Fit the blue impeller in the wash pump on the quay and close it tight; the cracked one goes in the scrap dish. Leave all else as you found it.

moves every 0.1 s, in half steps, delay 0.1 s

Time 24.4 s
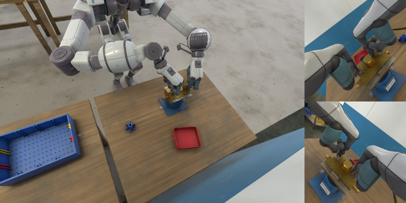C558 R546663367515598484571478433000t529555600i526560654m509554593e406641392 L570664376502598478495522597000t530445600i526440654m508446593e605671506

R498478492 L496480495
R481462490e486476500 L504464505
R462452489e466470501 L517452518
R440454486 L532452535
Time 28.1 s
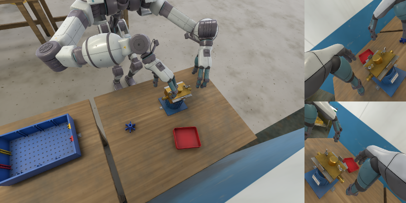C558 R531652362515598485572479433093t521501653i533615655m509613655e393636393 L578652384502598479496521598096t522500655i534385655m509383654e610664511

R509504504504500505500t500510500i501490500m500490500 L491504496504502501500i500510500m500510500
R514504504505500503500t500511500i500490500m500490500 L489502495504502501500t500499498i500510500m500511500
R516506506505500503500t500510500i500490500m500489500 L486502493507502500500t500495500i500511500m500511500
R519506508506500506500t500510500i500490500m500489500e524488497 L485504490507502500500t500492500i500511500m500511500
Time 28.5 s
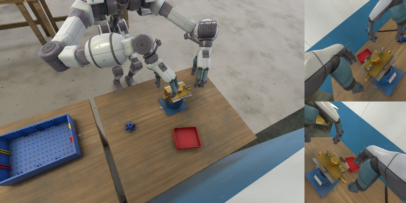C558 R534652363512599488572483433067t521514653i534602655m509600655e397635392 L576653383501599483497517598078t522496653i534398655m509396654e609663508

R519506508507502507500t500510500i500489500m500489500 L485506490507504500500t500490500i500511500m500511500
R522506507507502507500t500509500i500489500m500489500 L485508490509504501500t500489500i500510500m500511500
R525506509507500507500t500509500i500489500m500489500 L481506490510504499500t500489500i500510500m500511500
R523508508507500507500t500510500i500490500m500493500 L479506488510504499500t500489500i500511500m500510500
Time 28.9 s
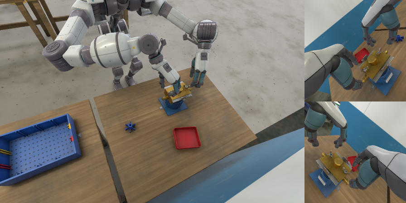C558 R538654365506600493572490432041t521525653i534588655m509585655e404633391 L573654381501599489500511599051t522483653i534412655m509411655e607662504

R523508508507500507500t500510500m500495500 L481506490510504499500t500489500i500507500m500510500
R520508506507502507500t500509500i500493500m500496500 L481506490509506501500t500489500i500505500m500505500
R517508507506500506500t500504500 L483506489509504501500t500489500i500504500m500505500
R512510503505500503500t500500499i500498499 L487508491509504501500t499493500i500501500m500501500
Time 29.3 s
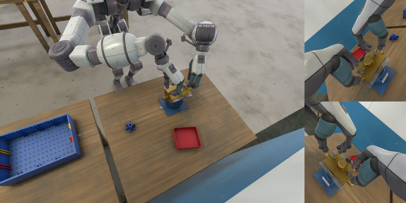C558 R541655367502600498572497431024t521535654i534580655m509580655e409633391 L569655379501600495503505600031t522471653i534420655m509419655e605660500

R509510504503500502500t500505499i499496499m500497499 L487508491t500496499i500504499m500505499
R508512503t500502500i500499500m500499500 L492510494504502501500t500499500i500501500m500501500
R506514502502500501500i500501500 L495510497t500497500
R503514499 L497512498t500495499i500502499m500502499
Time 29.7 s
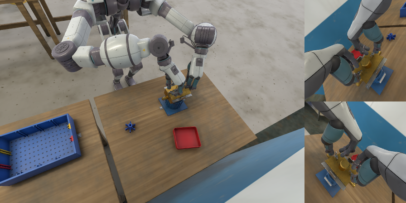C558 R543658367500600500572500431019t522538653i534577654m509578655e412633391 L567657378500600499505501600022t522465653i534422655m509422654e603660496

R500514500i500501500 L497514498t501487497i499506498m500505498
R498514499 L498514499t500501500i500499500m500499500
R498514499 L500512500t499503501
R500512500 L500512500
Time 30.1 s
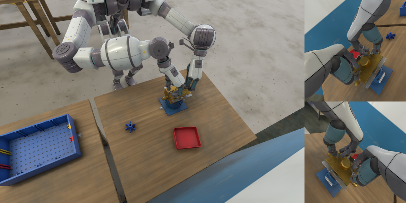C558 R543661367500600500572500431020t522538653i534578654m509578655e412635391 L566660378500600499505501600018t522461652i534423654m509423654e603661497

R500512500 L500512500t500501501
R500510500e497496501 L500512500
R500508500 L500512500
R500504500 L499510502
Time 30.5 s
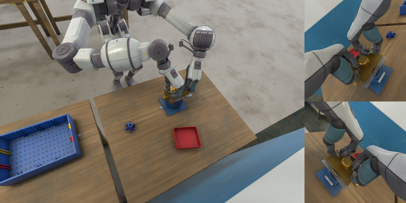C558 R543663367500600500572500431020t522538653i534578654m509578655e412635391 L566662378500600499505501600020t521462653i534422654m509422654e603663497

L499508502
R500502500 L500504500
Rt500501500m500499500 L501502498502500501500t500499500i500499500
Rt500504500i500497500m500496500 Lt500496500i500503500m500503500
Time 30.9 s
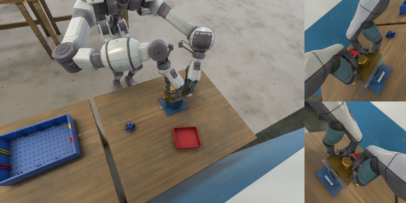C558 R543663367500600500572500431020t522538653i534578654m509578655e411635391 L566663378500600500505500600020t521462653i534422654m509422654e603663498

Rt500505500i500496500m500495500 Lt500494500i500504500m500504500
Rt500505500i500495500m500495500 Li500504500m500504500
Rt500505500i500495500m500495500 Li500504500m500504500
Rt500501500i500495500m500495500 Lt500500499i500504500m500504500
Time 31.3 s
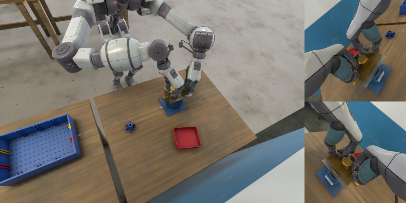C558 R543663367500600500572500431010t521542654i534573655m509571655e411635391 L566663378500600500505500600011t521458654i534426654m509427654e603663498

Ri500495500m500494500 Li500504500m500504500
Rt500503499i500499499m500497499 Li500504500m500504500
Rt501511497i499497499m500497498 Li500505500m500505500
Rt502520494i498494497m500495496 Lt500501500i500505500m500499500
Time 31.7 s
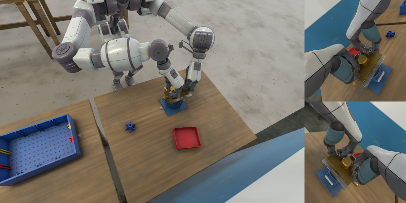C558 R543663367500600500572500431007t521542654i534571654m509567654e411635391 L566663378500600500505500600008t522459653i534431655m509431655e603663497

Rt502524492i498490497m499492496 Lt500499500i499500500m500500499
Lt501490498i499502499m500504498
Lt502483495i498505497m499508496
Ri498490496 Lt501485495m499507497
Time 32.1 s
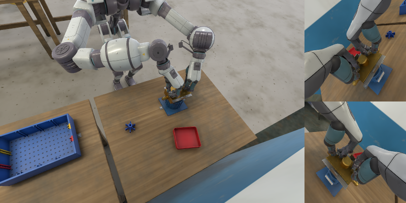C558 R543663367500600500572500431004t521544653i533570655m508566654e411635391 L566663378500600500505500600005t522457653i533432654m509431654e602663497

Lt501486496i499507498m499508497
R503500499500496500500 L501500498500496500500t501487496i499507498m500508497
R503498499500492500500 L501498498500492500500
R503496499500488500500 L500498500500488500500
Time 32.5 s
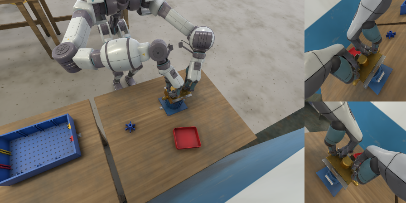C558 R543663367500600500574500433004t520544653i533570654m508566654e411635391 L566663378499600500502500600004t522457653i533433654m509432654e602663497

R503496499498488499500 L500496500500488500500
R503496499500490500500 L502496501500490500500
R503496499500494500500 L502496501500494500500
R503496499500496500500
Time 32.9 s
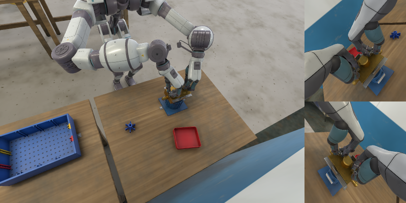C558 R543663367500600500578500438004t520544653i533570654m508566654e411636391 L566662378499600500495500600004t522457653i533433654m509432654e602663497

hold
hold
R503496499 L500498500
R503490499 L500490500
R501480498 L503482499
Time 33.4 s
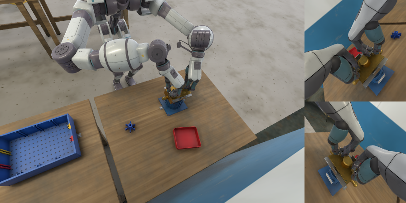C558 R543662367500600500579500439004t520544653i533570654m508567654e411635391 L566662378500600500495500600004t522457653i533433654m509432654e602662497

R496468495 L514472504
R488464485 L531468511
R466474461500502500500t503515495i499493497m500496497 L564476523e525482531
R444488439m500496498 L590494534e535490552
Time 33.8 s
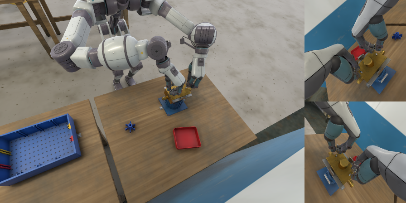C558 R540656364500600500579500438004t521545653i533571654m508567654e409633391 L573656380500600500495500600004t522457653i533433654m509432654e605659499

R429502422500504500500t503516495m500495497e446500502 L604516538t500486495m499508496
R429512422500504500500t503514496e445504504 L599538535t499487496
R436534426500504500500 L574570525
R446562440500504500500t503515495 L545600515501500498500t500486496
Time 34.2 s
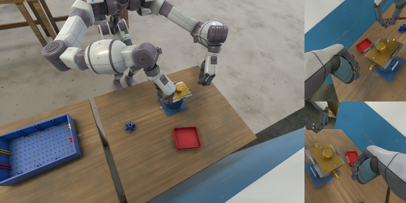C558 R526658348500600500577500436004t521545653i533571654m508568654e399635392 L592663387499600500495500600004t521457653i533433654m509432654e611662511

R468590462500506500500i499492497 L518618505
R484606480t502514495m500495498e477544506 L507618500t500486496
R498612496500504500500t502515495m500494498e487544506 L501612498
R500606500t502514496m500495498e488544507 L500600500
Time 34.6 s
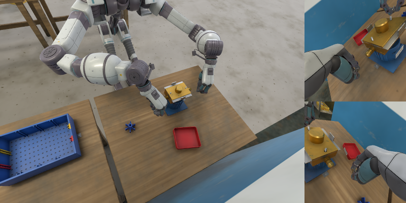C558 R522678343500600500575500434004t521545653i534571654m509568654e394643393 L594687388500600500495500600004t521457653i533433654m509432654e610673518

R500598500500504500500i498492498 L499578502
R498584499m499494497 L500556500
R500566500 L500536500
R500546500 L500528500
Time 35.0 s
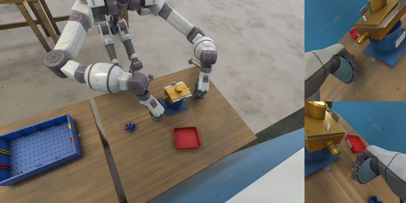C558 R522695343500600501574501433004t521545653i534571655m509568654e393650394 L594699388500600500495500600004t521457653i533433654m509432654e609678521

R500530500 L500514500
R499522502
R500514500
R501506498t502511497i499494498m500496499 Lt500489496i499505498m500506497
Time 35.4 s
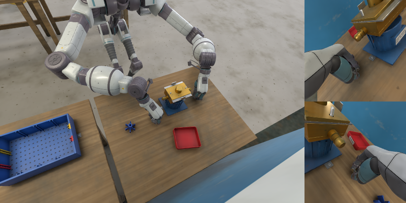C558 R522701343500600501574500433004t521545653i533571655m508568654e392654395 L594701388500600500495500600004t521457653i533433654m509432654e608679521

Rt501504499i500498499m500499499 Lt500496499i500502499m500502499
R500504500t500499500i500501500m500501500 Lt500501500i500499500m499500500
Lm499500500
Rt500499500i500501500 Lt500501500i500499500m500500499
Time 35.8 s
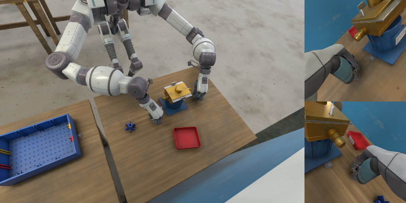C558 R522701343500600501574500433007t521544653i534572655m509570654e393654395 L594701388500600500495500600007t521458653i533432655m508430655e608679521

Rt500499500m500501500 Lt500502500i500499500m500499499
R500504500499498502500t500496500i500503500m500503500 Lt500504500i500497500m500497500
Rt500492500i500507500m500509500 Lt500508500i500490500m500491500
R500504500500500500500t500487500i500512499m500512499 Lt500513501i501484500m501488500
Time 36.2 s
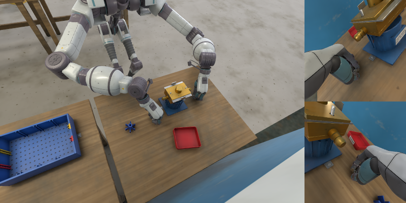C558 R522701343500600500575500433012t521542653i534575655m509574654e393654395 L594701388500600500495500600013t521461652i533428654m508426654e608679521

Rt501487500i500512500m500509500 Lt500513501i500484500m500492500
Rt501489500i500507500 Lt500511501
Rt501492500i500499500 Lt500508500i499500500
Rt500501500 Li500504500
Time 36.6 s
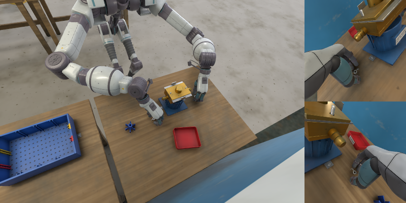C558 R522701343500600500574500433035t522529652i534585654m509582654e392654395 L594701388500600500495500600036t521472653i533413654m509418654e608679521

R501500498t500505500i500499500m500499500 L500502500
R500492500t500513499i499497500m500496499e499488497 L500498500t500502501i501500500
R500480500t501519496i499494498m500492497 L500492500t500496501i500501500
R500460500497498501500t501519495i499492498m500491497 L500480500
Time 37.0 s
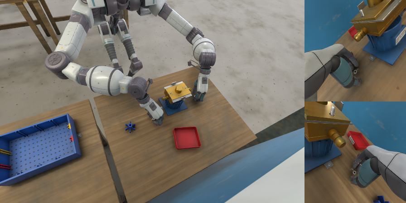C558 R522699343500600500574500433018t522541651i533581654m509578653e392653394 L594701388500600500495500600036t521474653i534416654m509418654e609679521

R502442501497496501500t501511497m500495498 L499466502499498502500t500498500i500496500m501494500
R502422501493494503500t500497501i500503501m500504501 L501458503499496504500t500504500i500492500m501491500e507480497
R501408503489490505500t499478505i501515502m500517503 L502456504498494506500t500508500i500489500m500489500
R502394504488488507500t499469505i501520502m500523503e507444493 L501450506497490512500t500510500i500489500m500489500
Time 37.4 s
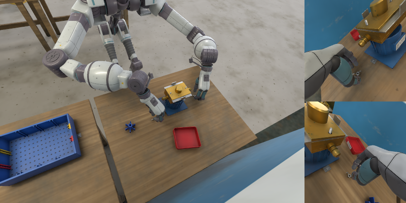C558 R522685343498600495577498436018t522543651i533582654m509580653e393647393 L594693388498600499492500600045t521475654i534409654m509409654e610676521

R501390506487486508500t499475503i501516501m500518502e509444494 L499442509496486517500t500511500i500489500m500489500
R506386509486486507500t499486500m500509500e513442494 L501432510495484518500t500512500i500489500m500489500
R513390516486484507500e521444494 L499430509494484520500t500512500i500489500m500489500
R533402534483482508500e532446495 L499432509496482521500t500511500i500489500m500489500
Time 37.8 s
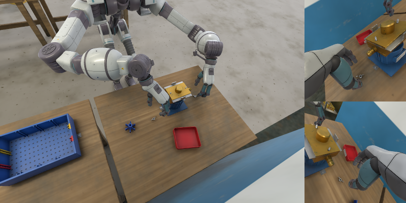C558 R523662345494599485583496445059t521518653i534598655m509598654e395635392 L594680390486599495482503598074t521489654i534394655m509395654e611673521

R552422551482480509500e547454495 L501434510496482521500t500511500i500490500m500489500
R573452567482482509500e558464495 L501430510496482521500t500511500i500490500m500490500
R581480577484484509500e570476496 L502434511496484521500t500511500i500490500m500490500
R586498581484486509500e573484498 L501434510495484518500t501510499i500489500m500489500
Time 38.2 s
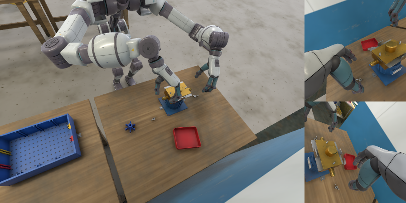C558 R536651357491596472590496457060t521518653i534598655m509598654e406627391 L593666391472595489469502595103t521504654i534380655m509381655e612671521

R582504579486486507500e569488500 L500440507496484517500t501510498i500491500m500489500
R573508570487488506500e564494502 L497450508497488515500i500495499
R559506559489490505500e555492503 L498460506497490512500t500504499i500498499
R543504540493492503500e541492503 L501474503497494508500
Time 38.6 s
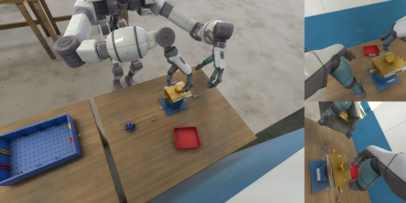C558 R551652371489592462594496465060t521518653i534598655m509598654e420625392 L592655393463592484460500592119t522514652i534374655m509370655e613669521

R527502525 L502482501498496506500
R511504512500498500500
hold
hold
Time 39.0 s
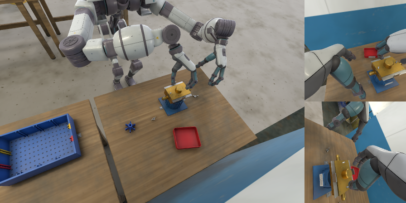C558 R554652374490591461594496467060t521518653i534598655m509598654e423625392 L593653393461590482458500591119t522514652i534376655m509370655e613668521

hold
R500510500
R499522497
R499538497 L500500500
R499544497
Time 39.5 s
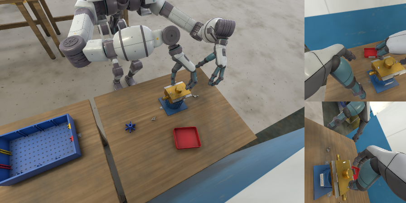C558 R554655374490592461594496467060t521518653i534598655m509598654e423627392 L593653393461590482459500591119t522514652i534376655m509370655e613668521

R500542500
R500530500
R502516501
hold
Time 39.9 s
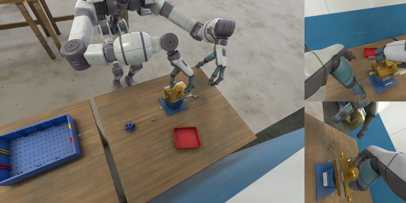C558 R554662374490591461594496467060t521518653i534598655m509598654e422631392 L593653393461590482459500591119t522514652i534376655m509370655e613668521

hold
Rt500503500i500498500m500499500
Rt500507500i500495500m500495500
Rt500510500i500491500m500492500
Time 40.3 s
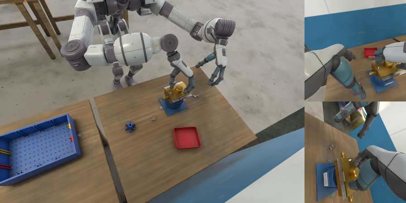C558 R554662374490591461594496467058t521519653i534597655m509597654e422631392 L593653393461590482459500591119t522514652i534376655m509370655e613668521

Rt500511500i500489500m500490500
Rt500510500i500489500m500489500
Rt500509500i500489500m500489500
Rt500504500i500494500m500501500
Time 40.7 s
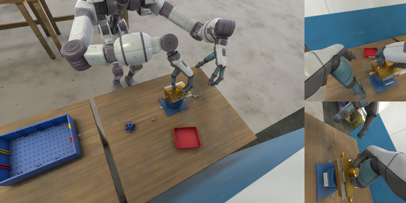C558 R555662374490592461594496467034t521531653i534585655m509585655e423631392 L593653393461590482459500591119t522514652i534376655m509370655e613668521

Rt501507498i499495498m500496498
Rt502519495i499491497m500491496
Rt503527491i498486496m499486495
R498500499
R498490499t503527492i498484496m499485495
R498480499t502524493i499485496m500486495
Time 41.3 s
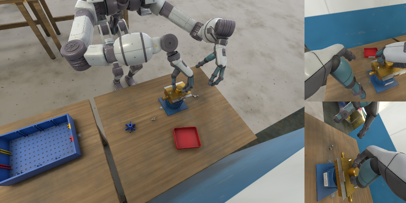C558 R554662374490592461594496467031t521533653i534584655m508585654e422631392 L593653393461590482459500591119t522514652i534376655m509370655e613668521

R500464500t502525492e502472501
R501454503t502527491i498485496m500486495
R501454503
R501464503
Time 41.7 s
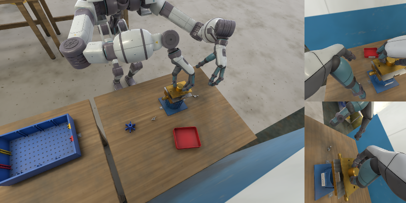C558 R554655374490592461594496467031t522533653i534584655m509584654e423626392 L593653393461590482459500591119t522514652i534376655m509370655e613668521

R500474500
hold
hold
hold
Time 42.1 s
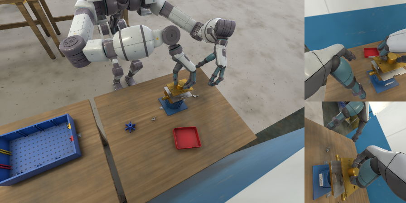C558 R554652374490592461594497467031t522533653i534584655m509584654e423625392 L593653393461590483459500591119t522514652i534376655m509370655e613668521

R489496502
R476496501
R452498500
R432498498
R408498497e410506498
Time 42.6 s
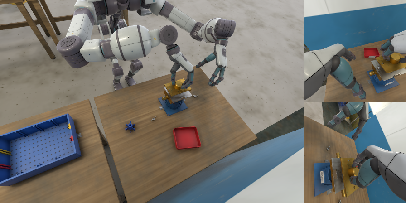C558 R548653374490591461594496467031t523533653i534584655m509584654e415626391 L593653393461590482459500591119t522514652i534376655m509370655e613668521

R395498495t500527491e395502502
R388498495e392504507
R385498496e390504514 L497498501
R387506497e390510518 L494500498
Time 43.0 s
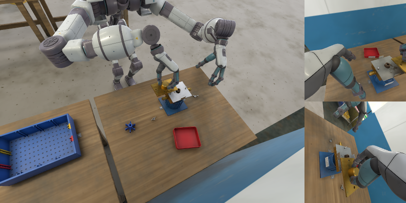C558 R527653372490591461594496467031t522533653i534584655m509584654e393628393 L593653393461590482459500591119t522514652i534376655m509370655e613668521

R392516496e389516522 L486500493
R410544495e402524524 L471502486
R430572497e420532523 L457504478
R461596498e453542517 L442504469
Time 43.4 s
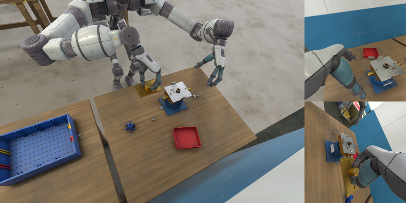C558 R507659372490591461594496467031t521533653i534583655m509584654e373633398 L588653391461590482459500591119t522514652i534376655m509370655e611668518

R484606499e472548510 L429506462
R498608499499500502500e487548506 L421506457
R500604500e494546506 L418508457
R501586503e497538505 L419502459
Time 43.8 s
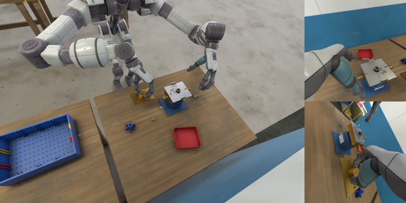C558 R503679371490591461594496467031t521533653i534583655m509584654e370640399 L576654384461591483459500591119t522514652i534376655m509370655e608669510

R501568503e497532505 L423502461
R501550503e498524503 L434504466
R500534500e498518503 L448504473
R499524502e496510502 L465502484
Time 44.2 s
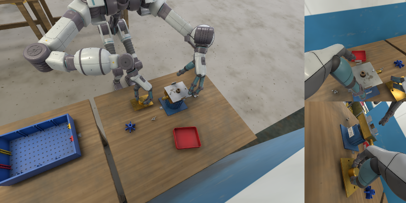C558 R503695371489591461594497467031t521533653i534583655m509584654e369648400 L559655375461591483459500591119t522514652i534376655m509370655e601670499

R501518503e499506502 L479500491
R501508503 L491500496
R499508502t501521494i498489497m500490496
R500508500t501507499i500496499m500496499
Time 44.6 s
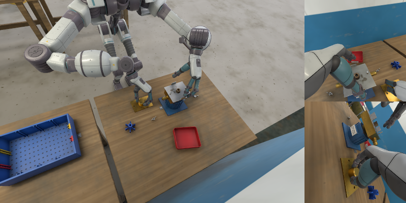C558 R503698371490591460594496467031t521532653i534583655m509584654e369649400 L555655373461591483459500591119t522514652i534376655m509370655e600670497

R500508500502498501500t501500500i500501500m500501500
Rt501500500 L500500500
Rt500500499i500502500m500501500
Rm500501500
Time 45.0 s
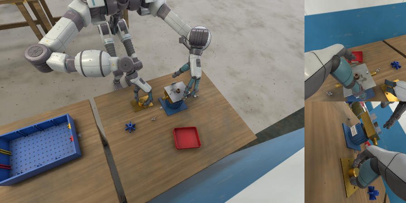C558 R503698372491591461595496468035t521530653i534584654m509586654e368649400 L555655373461591483459500591119t522514652i534376655m509370655e600670497

Rt500498500i500504501m500503500
Rt500494501i500509501m500507500
Rt500490501i500514501m500509500
Rt500489500i501518500m500510500
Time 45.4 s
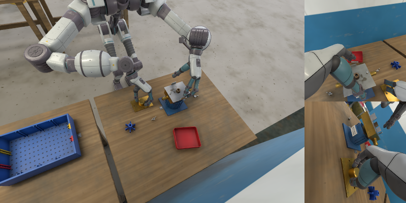C558 R503698372491591461595496468047t521524653i533590655m509593655e368649400 L555655373461591483459500591119t522514652i534376655m509370655e600670497

R498506499t500493500i501516499m500505500 L501502498
R498496499i501511499m500502500 L501510498
R500482500 L501522498
R500456500499500502500i500499501 L498536499
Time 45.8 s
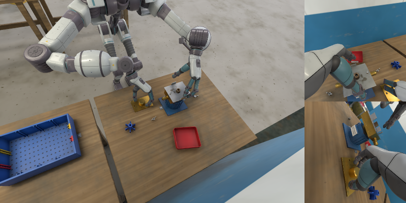C558 R503697371491592461595496468064t521517653i534606654m509598655e368648400 L555657373461591483459500591119t522514652i534376655m509370655e600671497

R500436500t500504500m500498500 L498546499
R500412500t500507500i500494501m500495500e504458493 L500542500
R500400500t500510500i500491500m500492500e507450493 L500530500t500494501i500498499m500501500
R499400502t500509500i500489500m500495500e509452494 L500516500t500491501i500501499m500505500
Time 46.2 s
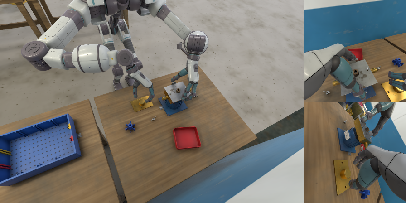C558 R503681371490591460595496468052t521524653i534600655m509593655e369641399 L555665373461591483459500591119t522512652i534376655m509370655e599675500

R499416502t500503500i500489500m500495500e508462496 L499506502500498500500t500492501i500497499m500508500
R500440500t500502500i500495500m500495500e505472496 Lt500499501m500505500
R501464498t500502500i500495500m500496500 L500502500m500505500
R501482498m500499499 Lt500491501i499500500m500502500
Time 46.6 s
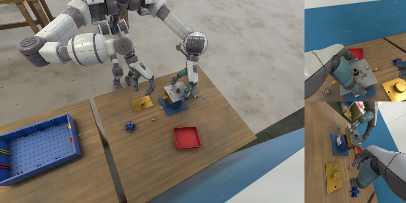C558 R503667371490591460595496468039t521528653i534590655m509587655e370635399 L555666373461590482458500591114t522510653i534375655m509377654e599676500

Rt501510498i499493499m500496499 Lt500477502i499506501m500507500
Rt500501500i500499500m500499500 Lt501466502i499512503m499512501
Ri501500500m500500501 Lt501467501i499514503m499515500
R500500500i500501501 Li499515503
